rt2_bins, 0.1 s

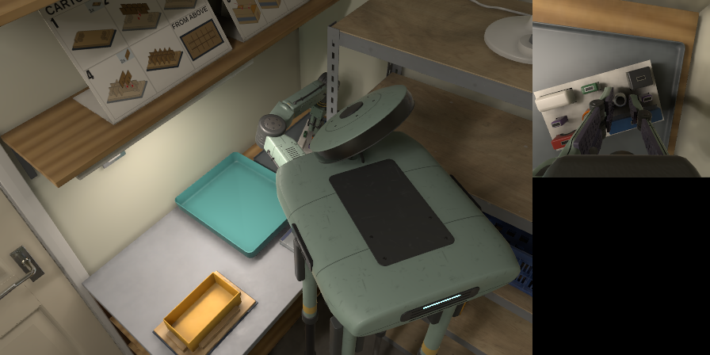R 828 -176 62, 22 12 -97, 60 -80 4, 24. Base. Camera -563 380 1300, 68 -15 -71, -30 -95 -9

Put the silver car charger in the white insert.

0 128 128 134 128 128 128 184 128 128 128
